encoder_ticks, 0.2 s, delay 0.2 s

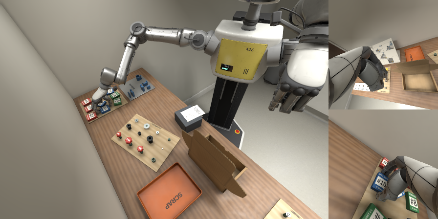R joints 33 95 -57 96 57 -39 63, 587 -681 31, 0 0 -100, 87 -48 0, 65, tips 12 10 134, 26 91 135, 6 91 136, -11 43 72. L joints 106 60 -59 110 86 -97 73, 613 130 442, 0 0 -100, -100 0 0, 0, tips 23 -48 86, 18 -52 135, 6 -47 80, -11 -44 72. Torso joints 705. Base. Camera 962 27 748, -55 -36 -75, -47 88 -8
2418,3123,1401,3139,2696,1599,2770,65,12,10,134,26,91,135,6,91,136,-11,43,72,3251,2735,1375,3304,3024,942,2879,0,23,-48,86,18,-52,135,6,-47,80,-11,-44,72,705,0,0,2048

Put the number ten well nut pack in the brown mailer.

2436,3123,1370,3136,2689,1611,2781,65,12,10,134,26,90,135,6,91,136,-11,43,72,3250,2735,1375,3305,3024,942,2879,0,23,-48,87,18,-52,135,6,-47,80,-11,-44,72,706,0,0,2048
